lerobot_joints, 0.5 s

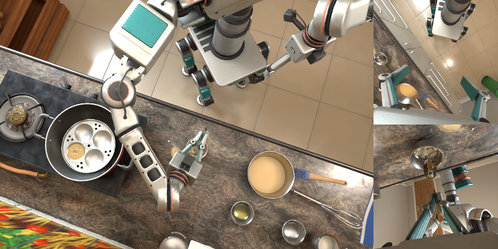R joints 95 58 -103 64 -87 140 9, 485 -397 136, -51 70 -51, -81 -59 0, 8. L joints 121 2 -85 90 -102 117 -128, 414 -65 290, 0 0 -100, 0 100 0, 144. Torso joints 247. Camera 588 -495 1068, -18 7 -98, 43 90 -1
{"right_j1.pos": 94.6, "right_j2.pos": 57.8, "right_j3.pos": -102.8, "right_j4.pos": 63.9, "right_j5.pos": -86.7, "right_j6.pos": 140.4, "right_j7.pos": 9.0, "right_grip.pos": 5, "left_j1.pos": 121.3, "left_j2.pos": 1.8, "left_j3.pos": -84.8, "left_j4.pos": 90.2, "left_j5.pos": -102.4, "left_j6.pos": 117.1, "left_j7.pos": -128.2, "left_grip.pos": 100, "t1.pos": 246.5}

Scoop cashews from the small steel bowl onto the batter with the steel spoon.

{"right_j1.pos": 93.0, "right_j2.pos": 57.4, "right_j3.pos": -102.6, "right_j4.pos": 63.3, "right_j5.pos": -86.1, "right_j6.pos": 139.0, "right_j7.pos": 8.7, "right_grip.pos": 4, "left_j1.pos": 121.3, "left_j2.pos": 1.8, "left_j3.pos": -84.8, "left_j4.pos": 90.1, "left_j5.pos": -102.4, "left_j6.pos": 117.1, "left_j7.pos": -128.2, "left_grip.pos": 100, "t1.pos": 246.5}
